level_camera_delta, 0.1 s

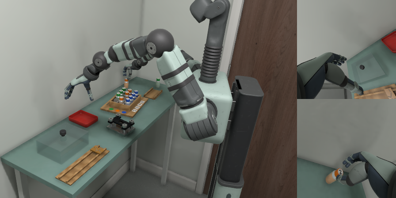R -89 741 1792, -20 97 11, -53 -20 82, 33, tips 13 16 104, 20 62 105, 6 62 105, -8 34 55. L -244 554 1081, 0 100 0, 99 0 -15, 81, tips 13 10 103, 18 -89 104, 3 -89 105, -11 -90 102. Base. Camera 825, 3 45 89, 100 -8 0

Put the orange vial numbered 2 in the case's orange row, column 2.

R499501500500500500499t500500500m500500500r500500499 L500500499 B500500500
